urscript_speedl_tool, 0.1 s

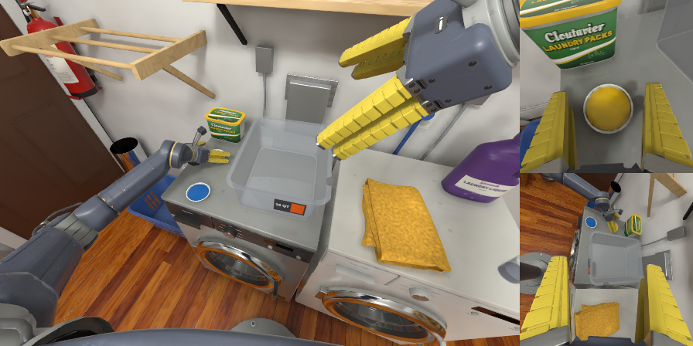R 110 149 265, -47 72 50, 33 -38 86, 110. L -194 600 675, 41 58 70, 86 0 -51, 110. Camera 634, 0 74 67, 100 0 0

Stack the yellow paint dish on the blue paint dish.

speedl(in_tool([0.000, 0.000, 0.000, 0.00, 0.00, 0.00]), a=5) # right
rq_move(0) # right
speedl(in_tool([-0.035, -0.001, 0.028, 0.00, 0.00, 0.00]), a=5) # left
rq_move(0) # left
